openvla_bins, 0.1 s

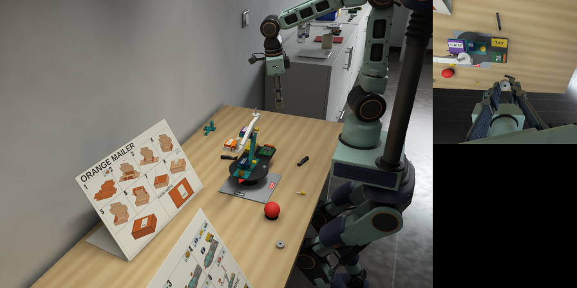R 236 -162 1409, 18 85 49, 10 -51 85, 26. Base. Camera 865, -4 -86 -50

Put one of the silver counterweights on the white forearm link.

113 124 115 130 139 136 0 128 128 128
